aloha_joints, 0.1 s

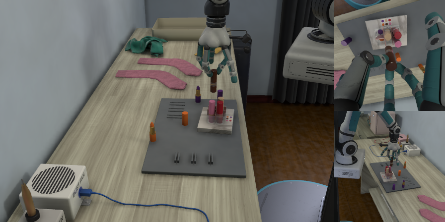R joints -36 9 130 3 40 -10, 379 241 985, 1 5 -100, 72 69 4, 15, tips 0 -16 146, 93 -30 143, 10 15 147, -8 11 144, -94 -30 143. Torso joints 704. Camera 0 1263 1435, 42 -77 -48, -89 -46 -3
[-0.622, 0.156, 2.260, 0.055, 0.693, -0.182, 0.10, 0.000, -0.016, 0.146, 0.093, -0.030, 0.143, 0.010, 0.015, 0.147, -0.008, 0.011, 0.144, -0.094, -0.030, 0.143, 0.704]

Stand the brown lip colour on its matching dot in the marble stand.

[-0.620, 0.183, 2.267, 0.066, 0.655, -0.213, 0.01, 0.000, -0.009, 0.143, 0.090, -0.029, 0.145, 0.006, 0.006, 0.142, -0.006, 0.009, 0.142, -0.091, -0.030, 0.144, 0.704]
